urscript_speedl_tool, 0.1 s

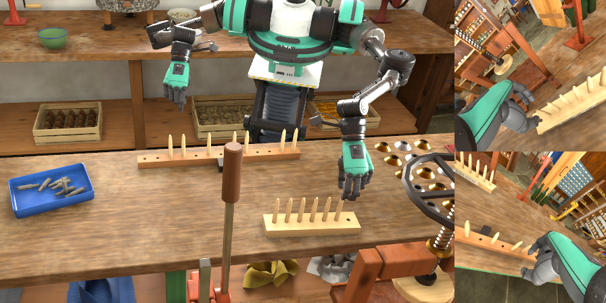R -105 733 1244, 0 100 0, -10 0 -99, 19, tips 15 23 125, 15 70 125, 6 44 74, -10 41 66, -21 39 59. L 360 771 901, 1 100 1, -11 -1 99, 31, tips 15 -24 124, 24 -70 125, 6 -70 125, -10 -40 66, -21 -39 60. Base. Camera 913, 3 59 81, 100 -6 0

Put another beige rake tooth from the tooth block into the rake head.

speedl(in_tool([0.000, 0.000, 0.000, 0.00, 0.00, 0.00]), a=5) # right
rq_move(207) # right
set_thumb([0.000, 0.000, 0.000]) # right
set_index([0.000, 0.000, 0.000]) # right
set_middle([0.000, 0.000, 0.000]) # right
set_ring([0.000, 0.000, 0.000]) # right
set_little([0.000, 0.000, 0.000]) # right
speedl(in_tool([0.006, 0.003, 0.089, 0.00, 0.00, 0.00]), a=5) # left
rq_move(177) # left
set_thumb([0.000, -0.026, -0.005]) # left
set_index([0.000, 0.000, 0.000]) # left
set_middle([0.010, 0.000, 0.000]) # left
set_ring([0.001, 0.001, -0.010]) # left
set_little([0.000, 0.000, 0.000]) # left
set_base([0.000, 0.000, 0.00])
